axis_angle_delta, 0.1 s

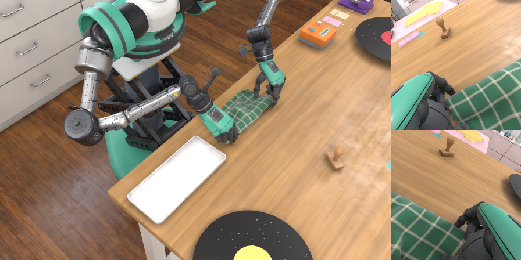R 518 -111 815, -1 22 -98, 100 2 -1, 31, tips 15 15 124, 16 79 126, 6 43 74, -10 40 66, -21 39 59. L 515 102 815, -2 -22 -97, -100 3 2, 33, tips 15 -15 125, 15 -82 125, 6 -43 74, -10 -40 66, -21 -39 60. Base. Camera 982 -756 1773, -44 47 -77, 73 68 0

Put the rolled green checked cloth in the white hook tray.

right position: 0.0 -0.1 0.0; gripper: 2.5; thumb: 0.0 0.4 0.0; index: -0.1 -0.6 0.0; middle: 0.0 0.0 0.0; little: 0.0 0.0 -0.1
left position: 0.0 0.0 -0.1; rotation: 0.06 1.00 0.06 0.2; gripper: 2.8; thumb: 0.0 -0.2 0.0; index: 0.0 0.5 0.0; middle: 0.0 0.0 0.0; little: 0.0 0.1 0.0
base: 0.0 0.0 0.0
